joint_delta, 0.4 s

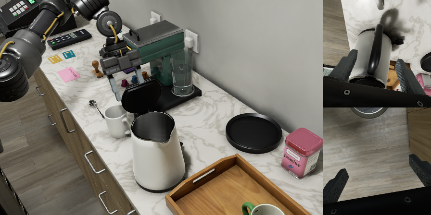R joints 158 -2 -119 101 -39 60 -156, 386 11 1269, 0 0 -100, 0 100 0, 110. L joints 72 136 -54 138 -69 24 100, 187 560 1111, 41 -4 -91, 10 100 0, 69. Torso joints 749. Camera 923 264 1649, -70 38 -61, 53 84 -9

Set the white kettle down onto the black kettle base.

R499498499498500501499500 L505461462506511448520486
